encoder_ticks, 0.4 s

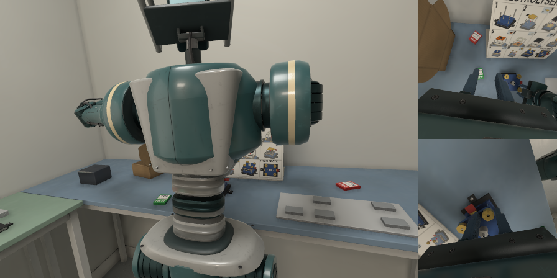R joints 86 3 -101 101 -96 80 -152, 332 66 92, 0 -1 -100, -94 33 0, 33. L joints 84 72 -59 129 -95 91 43, 418 268 308, 46 -10 -88, -21 -98 0, 36. Torso joints 489. Base. Camera -458 -214 419, 91 36 -20, 35 -93 -8
3022,2085,895,3201,950,2956,324,33,3002,2866,1375,3514,966,3078,2541,36,489,0,0,2048

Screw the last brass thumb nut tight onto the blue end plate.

3022,2085,895,3201,949,2955,323,15,3002,2865,1375,3513,966,3078,2541,36,489,0,0,2048
